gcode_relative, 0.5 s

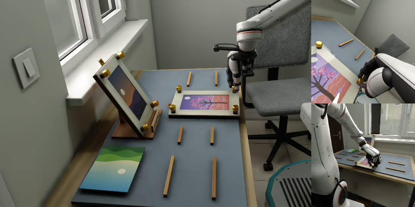R 468 -83 67, 2 2 -100, 1 -100 -2, 11, tips 16 51 176, 34 83 177, 9 83 177, -14 60 80, -31 59 72. Base. Camera 647 1109 632, 12 -88 -47, -99 -8 -10

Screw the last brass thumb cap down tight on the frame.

G91 G1 X0.3 Y0.3 Z0.0 A0.0 B-0.2 C-27.5 S0.5
M100 (thumb) 2.4 0.9 0.5
M100 (middle) -0.2 -0.9 -0.4
